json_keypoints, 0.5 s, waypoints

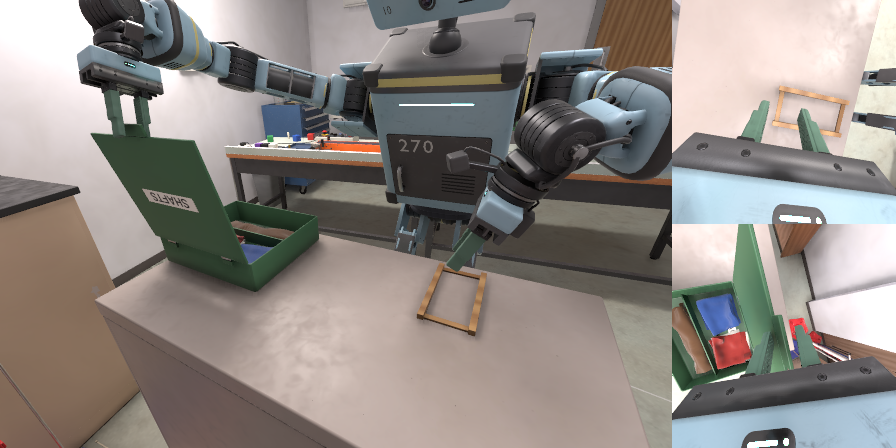R 634 -410 348, 30 25 -92, 95 0 31, 31. L 486 129 151, -1 -42 -91, -100 1 0, 41. Base. Camera 943 169 420, -78 -45 -44, -48 88 -5
{"right": {"points": [598.0, -440.0, 458.5, 610.2, -409.9, 340.2, 658.7, -410.0, 356.1]}, "left": {"points": [486.1, 179.5, 260.0, 455.0, 129.2, 151.2, 516.0, 128.5, 151.2]}, "base": [0.0, 0.0, 0.000]}

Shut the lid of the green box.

{"right": {"points": [594.0, -440.8, 457.1, 606.5, -409.7, 339.1, 654.8, -410.0, 355.1]}, "left": {"points": [486.5, 179.5, 259.7, 455.3, 129.2, 151.0, 516.3, 128.5, 150.9]}, "base": [0.0, -0.1, 0.000]}
